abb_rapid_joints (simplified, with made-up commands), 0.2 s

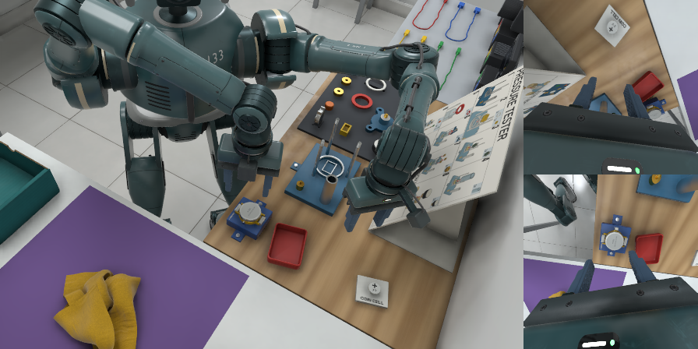R joints 144 -8 -126 87 -26 67 83, 378 78 131, -1 0 -100, 37 93 0, 62. L joints 112 48 -98 86 104 -100 38, 500 277 132, 0 0 -100, 0 -100 0, 50. Torso joints 245. Base. Camera 857 -72 804, -59 21 -78, 24 97 8
T_ROB_R: MoveAbsJ [143.9,-8.3,-125.5,86.7,-26.1,67.2,83.2], v10, fine, tool0;
T_ROB_R: g_MoveTo 62.3;
T_ROB_L: MoveAbsJ [112.4,47.6,-97.7,85.8,104.5,-100.0,38.4], v10, fine, tool0;
T_ROB_L: g_MoveTo 50.0;
Set_torso [245.2];
Set_base [0.0,0.0,0.0];

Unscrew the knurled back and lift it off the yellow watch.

T_ROB_R: MoveAbsJ [141.0,-9.6,-125.4,87.9,-28.8,63.6,113.2], v150, fine, tool0;
T_ROB_L: MoveAbsJ [112.4,47.6,-97.7,85.9,104.5,-100.0,38.5], v10, fine, tool0;
